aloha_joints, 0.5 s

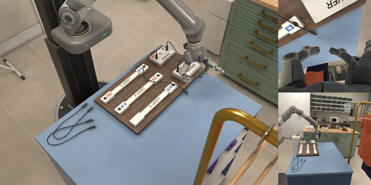R joints -30 40 -12 87 -17 48 -50, 705 207 962, 27 -9 -96, 45 89 4, 28, tips 0 -27 158, 30 124 157, 0 25 160, -30 125 157. Torso joints 768. Base. Camera 1172 -620 1988, -46 43 -77, 72 70 -3
[-0.527, 0.696, -0.205, 1.516, -0.299, 0.843, -0.880, 0.18, 0.000, -0.027, 0.158, 0.030, 0.124, 0.157, 0.000, 0.025, 0.160, -0.030, 0.125, 0.157, 0.768, 0.000, 0.000, 0.000]

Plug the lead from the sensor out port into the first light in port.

[-0.594, 0.755, -0.273, 1.539, -0.312, 0.709, -0.703, 0.18, 0.000, -0.026, 0.158, 0.030, 0.125, 0.157, 0.000, 0.024, 0.160, -0.030, 0.125, 0.157, 0.768, 0.000, 0.000, 0.000]
